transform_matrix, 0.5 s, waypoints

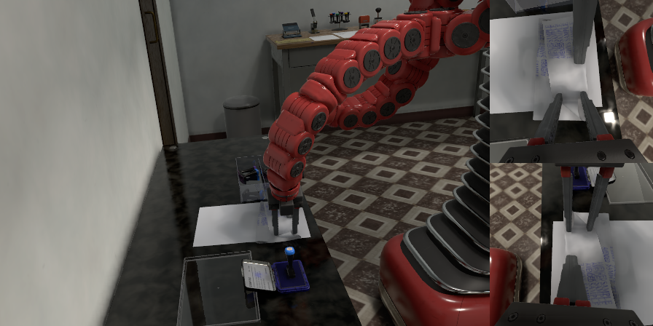R 583 56 496, 10 57 -82, 98 -18 0, 0. L 609 134 496, -1 -34 -94, -100 4 0, 36. Camera 726 1095 1075, -3 -93 -37, -99 7 -9
right matrix: 0.148 0.984 0.103 0.583 0.804 -0.180 0.566 0.056 0.575 -0.002 -0.818 0.496; gripper: 0.000
left matrix: -0.040 -0.999 -0.011 0.609 -0.941 0.042 -0.336 0.134 0.336 -0.004 -0.942 0.496; gripper: 0.036

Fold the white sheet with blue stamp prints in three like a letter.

right matrix: 0.149 0.984 0.100 0.582 0.806 -0.180 0.564 0.056 0.573 -0.003 -0.820 0.494
left matrix: -0.040 -0.999 -0.008 0.609 -0.942 0.040 -0.333 0.134 0.333 -0.006 -0.943 0.491
